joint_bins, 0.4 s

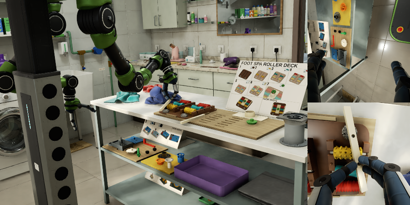R joints -22 31 78 -38 -113 -92, 610 -65 87, -1 7 -100, -16 99 7, 5, tips 0 -11 144, 12 8 144, -12 13 147. L joints -1 -54 141 0 -95 1, 200 222 7, 53 0 -85, -85 0 -53, 126, tips 0 75 145, 12 -74 147, -12 -74 147. Torso joints 619. Base. Camera -648 -1409 509, 63 74 -24, 75 -66 -7

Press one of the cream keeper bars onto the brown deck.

128 128 128 128 128 128 0 128 128 128 128 128 128 128 128 128 129 128 128 128 128 127 255 128 128 128 128 128 128 128 128 128 128 123 144 128
